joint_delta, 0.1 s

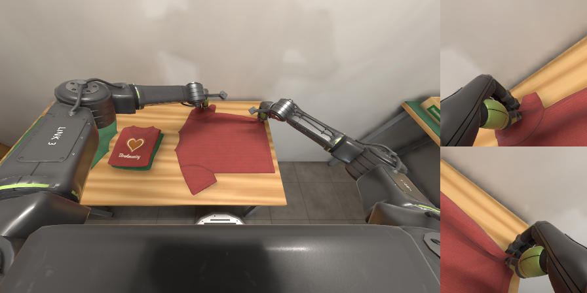R joints 50 38 -63 86 27 -56 51, 610 -207 35, 12 1 -99, 99 0 12, 0, tips 16 40 124, 23 53 126, 4 50 126, -13 47 121, -28 49 109. L joints 85 18 -110 71 -136 49 -100, 654 74 72, 12 0 -99, -99 0 -12, 0, tips 14 -39 125, 21 -52 126, 4 -51 125, -12 -47 122, -28 -49 109. Torso joints 462. Base. Head 0 58. Camera 94 -1 596, 53 0 -85, 0 -100 0

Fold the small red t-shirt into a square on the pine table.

R485514505531468504524500t503530485i497483492m501490494r500500500l500500500 L509525498569445530556500t504467484i498520491m500509495r500499500l501500500 B500500500
